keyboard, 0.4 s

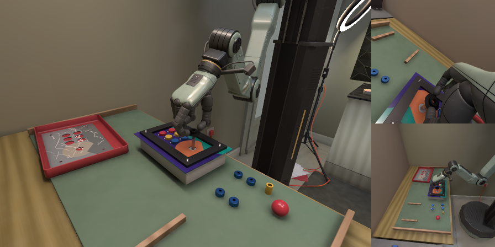R 25 256 504, 0 100 0, -76 0 -65, 17, tips 22 31 129, 23 81 131, 8 54 78, -13 51 69. Base. Camera 1166, 1 41 91, 100 -3 0

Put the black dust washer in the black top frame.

> f1 x4 middle 0 0 2 ring 0 0 1
